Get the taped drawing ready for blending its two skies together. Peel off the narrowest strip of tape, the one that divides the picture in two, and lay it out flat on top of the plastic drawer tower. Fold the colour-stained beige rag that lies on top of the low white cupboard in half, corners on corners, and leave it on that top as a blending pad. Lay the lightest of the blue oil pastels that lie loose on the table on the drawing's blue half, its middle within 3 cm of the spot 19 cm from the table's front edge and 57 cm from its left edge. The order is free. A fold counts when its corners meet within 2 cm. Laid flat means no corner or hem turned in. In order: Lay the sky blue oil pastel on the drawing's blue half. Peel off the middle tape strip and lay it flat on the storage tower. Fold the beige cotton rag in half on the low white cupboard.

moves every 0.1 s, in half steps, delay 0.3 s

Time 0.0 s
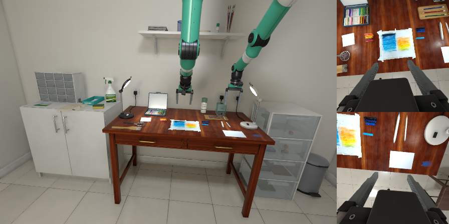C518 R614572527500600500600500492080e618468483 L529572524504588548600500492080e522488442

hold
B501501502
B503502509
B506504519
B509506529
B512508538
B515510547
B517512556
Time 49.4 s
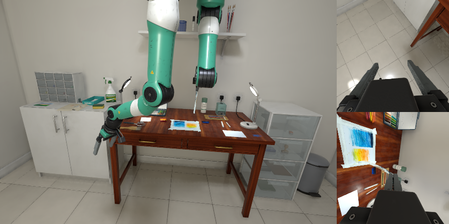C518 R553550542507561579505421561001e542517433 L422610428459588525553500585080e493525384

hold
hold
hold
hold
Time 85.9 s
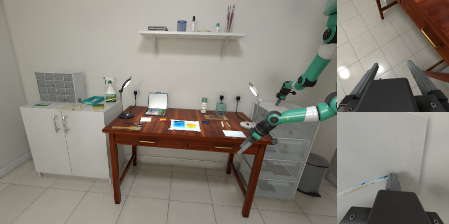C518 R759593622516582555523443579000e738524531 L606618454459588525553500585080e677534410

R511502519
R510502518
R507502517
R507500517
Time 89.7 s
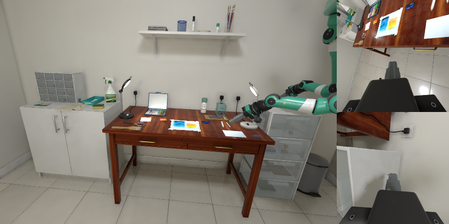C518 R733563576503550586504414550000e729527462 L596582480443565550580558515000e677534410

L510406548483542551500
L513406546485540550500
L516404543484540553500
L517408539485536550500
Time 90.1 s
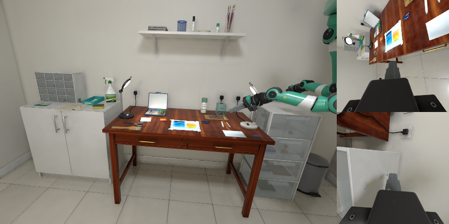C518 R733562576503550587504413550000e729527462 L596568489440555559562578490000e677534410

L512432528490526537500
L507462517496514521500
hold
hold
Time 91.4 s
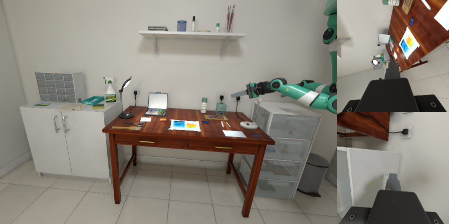C518 R733562575503550587504413549000e728527460 L599549497441541569527591469000e676534409

B488559460
B487565456
B487568454
B487568454
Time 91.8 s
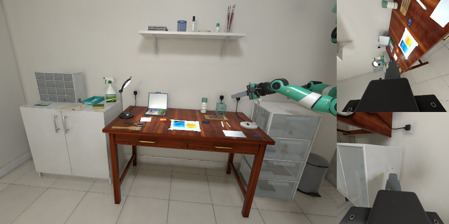C518 R738562555511550586508413549000e722527441 L597550488447541574524591467000e666534394

B488565456
B488559460
B490550465
B492539473
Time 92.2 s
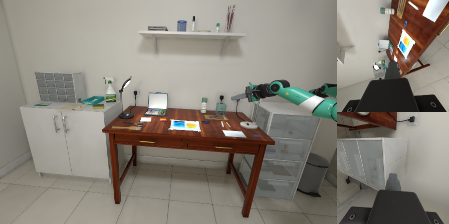C518 R739563524521550584514413548000e710527413 L592549475456541580520591464000e649534374

B494526481
B497513491
B500505497
B503503499
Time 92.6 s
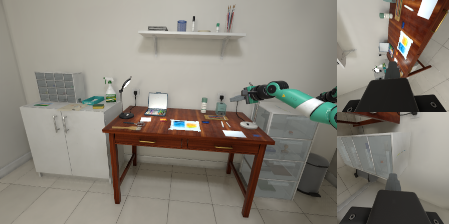C518 R739563505528550582518413546000e701527397 L588549468463541583517591463000e637534363

B505507497
B508513496
B510518494
B513522493
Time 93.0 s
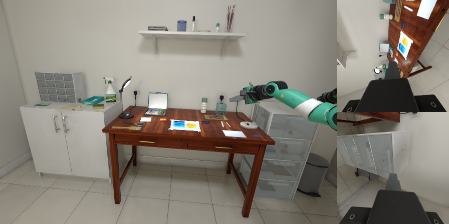C518 R738562503529550582519413546000e699527396 L586549468464541584516591463000e634534362

B515525491
B517529490
B519533488
B522537487
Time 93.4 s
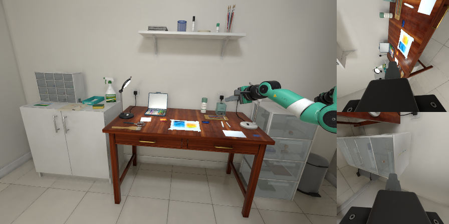C518 R731562501530550581519413546000e690527394 L579549468465541584516591462000e625534361

B525540486
B527543485
B528546484
B530549482
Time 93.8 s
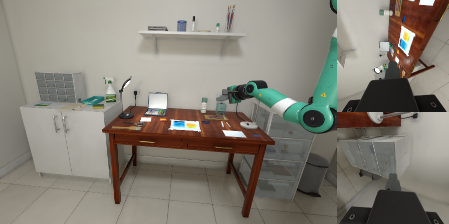C518 R718562496533550580521413545000e674527390 L565549469468541586514591462000e607534360

B532552481
B534555480
B535557480
B537559479
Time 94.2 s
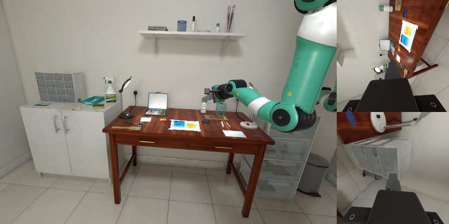C518 R701562490537550578523413544000e651527387 L547549471472541587512591461000e583534360

B538562478
B539564478
B540565477
B542566477
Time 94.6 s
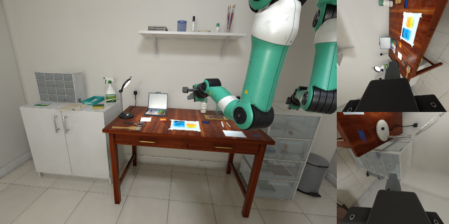C518 R679562485541550576526413543000e624527384 L524549474478541588510591460000e554534361

B543568476
B543569476
B543570475
B543570475
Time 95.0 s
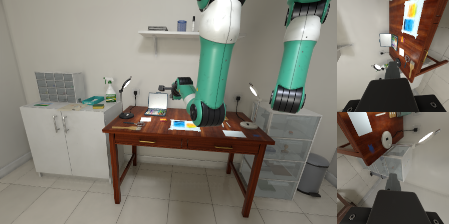C518 R654562480546550573528413541000e592527383 L499549479483541590508591460000e522534365

B544570475
B544570475
B544570475
B543569475
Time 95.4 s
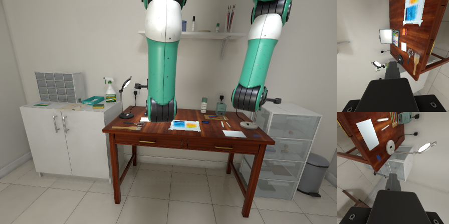C518 R628562476551550570531413539000e559527384 L473549486489541591505591459000e488534371

B543568475
B542568476
B542567477
B540565477
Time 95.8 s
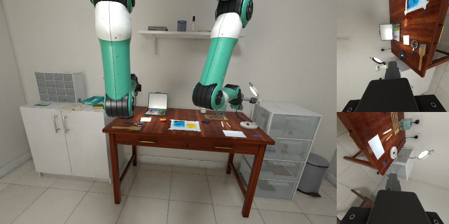C518 R601562474556550566534413537000e527527387 L447549495496541591502591459000e454534379

B539563477
B538562478
B537560479
B536557480
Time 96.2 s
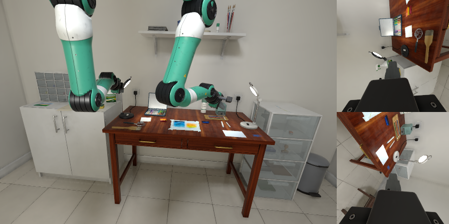C518 R576562475560550563536413534000e496527393 L424549505502541591499591459000e423534389

B534555480
B532552481
B530549482
B528546484
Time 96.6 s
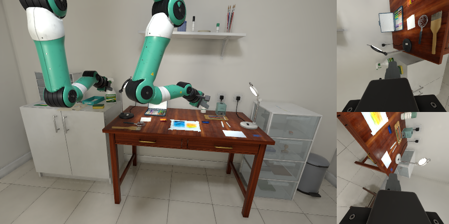C518 R554562476564550559538413532000e469527399 L404549516507541591497591459000e396534399

B526543485
B524540486
B522536487
B520533489
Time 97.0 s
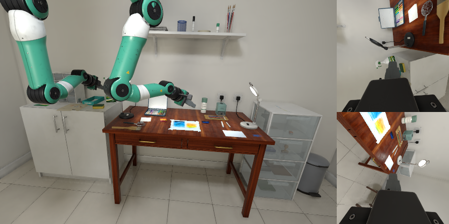C518 R536562478566550556539413530000e448527405 L388549525511541591495591459000e375534409

B518529490
B515525491
B513521492
B510517494
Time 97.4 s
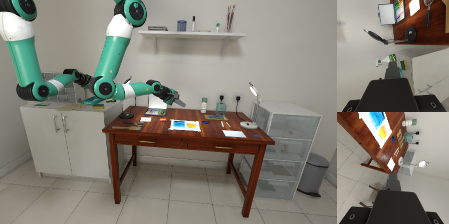C518 R523562480568550554540413529000e433527410 L377549532514541590494591460000e360534416

B508513496
B505509497
hold
B502503499
